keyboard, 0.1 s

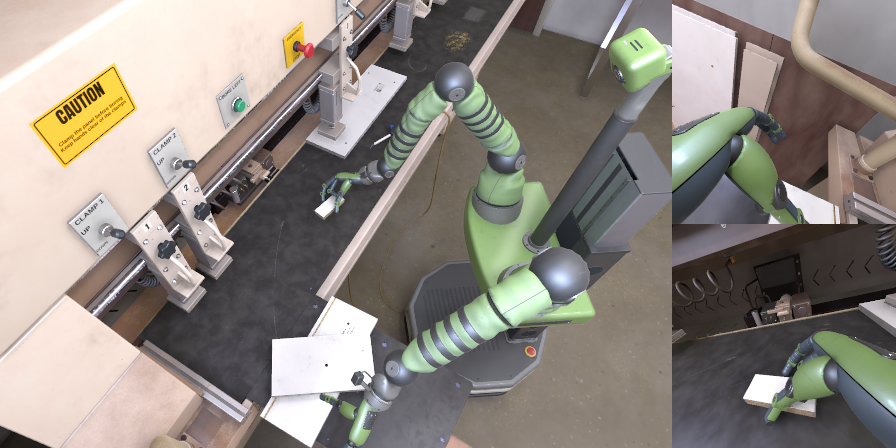R -32 1259 931, -47 72 -51, -73 0 68, 32, tips 17 12 147, 15 83 144, 6 34 81. L -43 1114 174, -72 69 7, -2 -12 99, 116, tips 15 25 142, 23 -106 144, 6 -107 143. Camera 1278, -1 83 56, 100 1 0

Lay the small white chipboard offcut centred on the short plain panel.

R> x25 thumb 2 9 -2 L> x1
